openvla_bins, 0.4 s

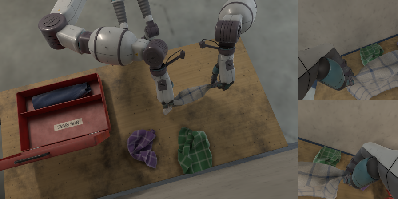R 89 -3 1000, 18 28 94, 3 96 -29, 0, tips 21 50 154, 29 68 155, 6 63 155. L 300 -72 1015, -11 35 93, -38 -88 29, 0, tips 22 -47 154, 31 -63 155, 6 -62 154. Base. Camera 2020, -4 -29 -96

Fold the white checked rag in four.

115 130 80 127 118 121 0 128 128 128 128 128 128 128 128 128 116 130 80 131 137 132 0 128 128 128 128 128 128 128 128 128 128 128 128
